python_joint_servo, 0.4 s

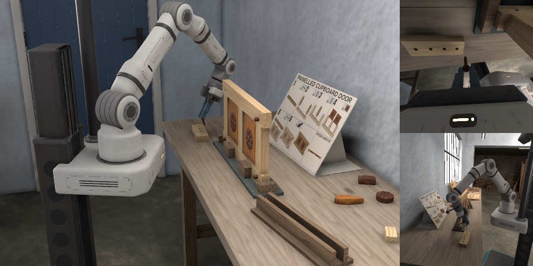R joints -60 44 89 10 77 29, 273 442 113, -40 -35 -85, 47 -87 14, 13. Torso joints 499. Base. Camera 544 -1542 739, -13 93 -33, 99 13 -2
arm.servo_j([-1.046, 0.771, 1.559, 0.173, 1.347, 0.511])
arm.gripper.move(0.013)
torso.move(0.499)
base.move(0.000, 0.000, 0.000)

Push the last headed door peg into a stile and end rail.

arm.servo_j([-1.123, 0.623, 1.676, -0.063, 1.249, 0.742])
arm.gripper.move(0.000)
